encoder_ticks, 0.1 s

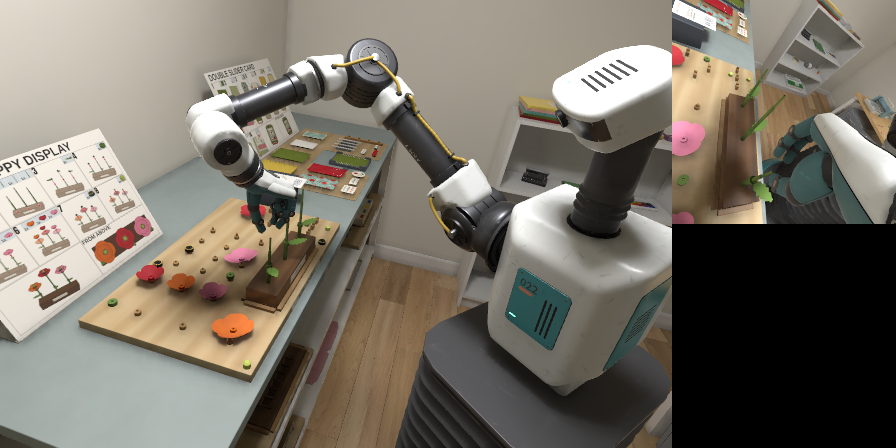R joints -13 134 88 -55 108 -13, 345 -430 206, -4 -2 -100, -98 -20 5, 20, tips 15 29 125, 24 64 125, 6 64 125, -10 40 66, -21 39 60. Torso joints 227. Base. Camera 653 218 618, -51 -71 -49, -84 53 11
1895,3575,3048,1426,3279,1901,20,15,29,125,24,64,125,6,64,125,-10,40,66,-21,39,60,227,0,0,2048

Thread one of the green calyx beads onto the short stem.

1891,3532,3010,1369,3268,1858,25,15,27,125,24,67,125,6,67,125,-10,40,66,-21,39,60,227,0,0,2048
